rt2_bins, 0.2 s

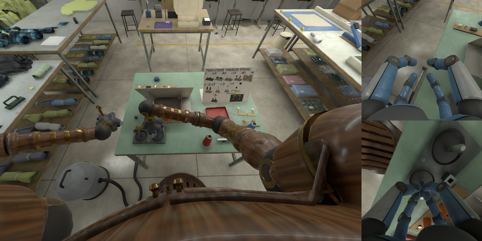R 508 85 84, -1 0 -100, 93 -36 -1, 8, tips 0 -13 178, 13 0 178, 0 14 178, -14 0 178. L 660 381 137, 76 19 -62, 60 -58 55, 44, tips 0 32 179, 32 0 179, 0 -32 179, -32 0 179. Base. Head -11 58. Camera 103 -11 869, 51 -11 -85, -20 -98 0

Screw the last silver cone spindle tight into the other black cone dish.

0 128 128 128 129 127 43 255 128 128 128 128 128 128 128 128 128 128 128 128 128 128 128 128 128 128 197 128 128 128 128 128 128 128 128 128 128 128 128 128 128 128 128 128
